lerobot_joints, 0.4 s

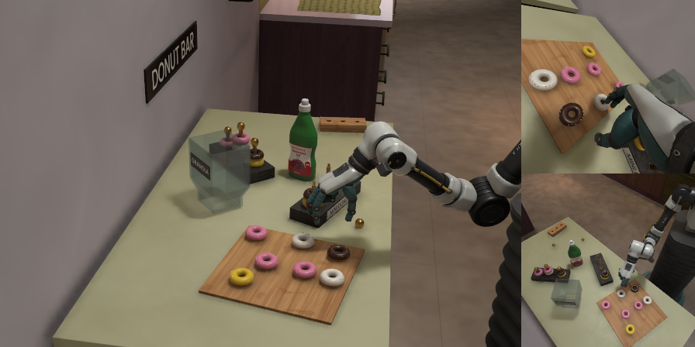R joints 16 14 111 10 -88 7, 499 -295 86, 2 0 -100, 100 -6 2, 62, tips 15 8 124, 24 85 125, 6 85 125, -10 40 66, -22 39 59. Torso joints 451. Base. Camera 930 1124 935, -16 -88 -45, -99 17 1
{"j1.pos": 15.6, "j2.pos": 13.5, "j3.pos": 111.3, "j4.pos": 10.4, "j5.pos": -88.3, "j6.pos": 7.3, "grip.pos": 65, "thumb_x.pos": 14.9, "thumb_y.pos": 7.8, "thumb_z.pos": 124.0, "index_x.pos": 24.0, "index_y.pos": 85.5, "index_z.pos": 125.0, "middle_x.pos": 6.1, "middle_y.pos": 85.0, "middle_z.pos": 125.0, "ring_x.pos": -9.9, "ring_y.pos": 40.2, "ring_z.pos": 65.9, "little_x.pos": -21.5, "little_y.pos": 39.2, "little_z.pos": 59.5, "t1.pos": 451.4, "forward.pos": 0.0, "left.pos": 0.0, "turn_left.pos": 0.0}

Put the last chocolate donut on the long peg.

{"j1.pos": 13.8, "j2.pos": 0.7, "j3.pos": 110.0, "j4.pos": -1.4, "j5.pos": -85.8, "j6.pos": 2.7, "grip.pos": 65, "thumb_x.pos": 14.9, "thumb_y.pos": 7.8, "thumb_z.pos": 124.0, "index_x.pos": 24.0, "index_y.pos": 84.9, "index_z.pos": 125.0, "middle_x.pos": 6.1, "middle_y.pos": 84.7, "middle_z.pos": 125.0, "ring_x.pos": -10.0, "ring_y.pos": 40.2, "ring_z.pos": 66.0, "little_x.pos": -21.0, "little_y.pos": 39.3, "little_z.pos": 59.0, "t1.pos": 451.5, "forward.pos": 0.0, "left.pos": -0.1, "turn_left.pos": 0.0}
